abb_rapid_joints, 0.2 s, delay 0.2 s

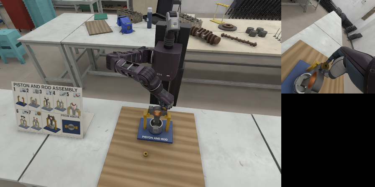R joints 108 21 -90 84 123 -65 -28, 477 72 231, 0 -1 -100, 0 100 -1, 12, tips 12 22 104, 12 56 105, 6 36 62, -8 34 55, -18 33 50. Torso joints 559. Base. Camera 998 110 789, -70 -23 -68, -30 95 0
MoveAbsJ [108.4,20.6,-89.9,84.2,122.7,-65.1,-27.6], vmax, fine, tool0;
g_MoveTo 11.5;
Set_thumb [12.4,22.1,104.3];
Set_index [12.3,56.2,105.4];
Set_middle [5.5,36.3,62.3];
Set_ring [-8.0,33.6,55.3];
Set_little [-18.2,33.0,49.8];
Set_torso [559.3];
Set_base [0.0,0.0,0.0];

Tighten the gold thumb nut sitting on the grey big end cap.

MoveAbsJ [111.3,21.9,-93.3,88.4,120.3,-60.2,-18.4], vmax, fine, tool0;
g_MoveTo 0.0;
Set_thumb [13.1,31.9,101.9];
Set_index [13.9,46.6,103.2];
Set_middle [5.5,36.3,59.9];
Set_ring [-8.0,33.7,53.6];
Set_little [-17.2,33.1,48.7];
Set_torso [558.3];
